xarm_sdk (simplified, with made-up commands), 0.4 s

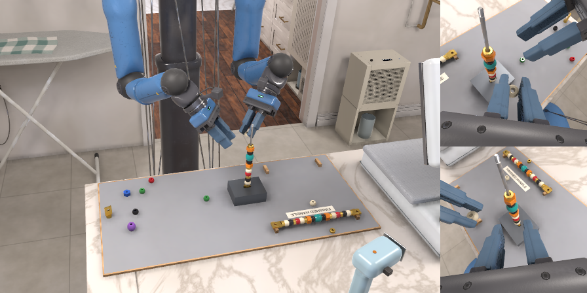R 475 36 201, 34 62 -71, 87 -49 0, 30. L 440 106 198, 44 -55 -71, -78 -62 0, 17. Base. Camera 1511 -282 921, -79 23 -57, 25 97 3
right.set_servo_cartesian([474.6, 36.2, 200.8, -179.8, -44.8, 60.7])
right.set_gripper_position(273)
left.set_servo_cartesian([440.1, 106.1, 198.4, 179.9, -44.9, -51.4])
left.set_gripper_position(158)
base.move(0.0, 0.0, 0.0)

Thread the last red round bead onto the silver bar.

right.set_servo_cartesian([437.8, -45.9, 156.5, -179.9, -45.0, 69.1])
left.set_servo_cartesian([481.5, 115.8, 279.5, 180.0, -44.9, -52.1])
left.set_gripper_position(112)
base.move(0.0, -0.2, 0.0)
